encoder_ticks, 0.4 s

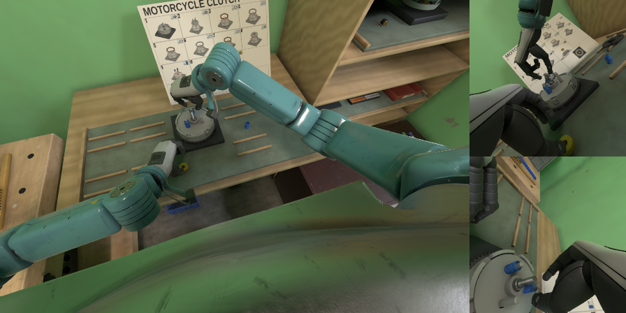R joints 49 14 -48 97 33 -71 -10, 537 -5 108, 28 -6 -96, 51 85 10, 14, tips 15 26 125, 15 67 126, 6 43 72. L joints 42 38 -81 136 -8 -84 79, 376 66 67, 26 -15 -95, -95 16 -28, 39, tips 15 -20 124, 24 -74 125, 7 -74 125. Torso joints 354. Base. Camera 113 -19 530, 44 -14 -89, -29 -96 0
2604,2204,1507,3147,2428,1245,1938,14,15,26,125,15,67,126,6,43,72,2528,2479,1127,3595,1952,1088,2951,39,15,-20,124,24,-74,125,7,-74,125,354,0,0,2048

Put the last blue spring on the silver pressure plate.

2526,2248,1568,3293,2315,1182,2121,15,15,26,125,15,67,126,6,43,74,2528,2479,1127,3595,1952,1089,2951,39,16,-20,124,24,-74,125,7,-74,125,354,0,0,2048
